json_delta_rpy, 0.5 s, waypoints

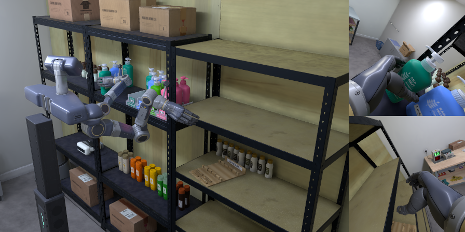R 462 -549 488, 83 -28 -48, -32 -95 0, 77, tips 15 0 124, 21 93 125, 4 92 126, -13 93 122, -27 93 108. L 608 506 434, 39 89 -22, 92 -40 0, 96, tips 15 12 123, 21 -106 124, 4 -106 125, -13 -107 122, -28 -103 103. Base. Camera -725 -1716 1139, 63 69 -37, 74 -67 0

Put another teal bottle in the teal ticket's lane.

{"right": {"position": {"x": -0.2, "y": -0.3, "z": 0.0}, "thumb": {"thumb_x": 0.3, "thumb_y": -0.1, "thumb_z": 0.1}, "index": {"index_x": 0.0, "index_y": 0.6, "index_z": 0.0}, "middle": {"middle_x": 0.0, "middle_y": 0.9, "middle_z": 0.0}, "ring": {"ring_x": 0.0, "ring_y": 0.5, "ring_z": -0.1}, "little": {"little_x": -0.3, "little_y": 1.4, "little_z": -0.2}}, "left": {"position": {"x": 6.6, "y": 15.8, "z": 0.7}, "thumb": {"thumb_x": -0.3, "thumb_y": -0.2, "thumb_z": 0.8}, "index": {"index_x": 0.0, "index_y": 0.0, "index_z": 0.4}, "middle": {"middle_x": -0.1, "middle_y": -0.1, "middle_z": 0.2}, "ring": {"ring_x": 0.8, "ring_y": -0.6, "ring_z": -0.3}, "little": {"little_x": -0.3, "little_y": -1.2, "little_z": -0.9}}}
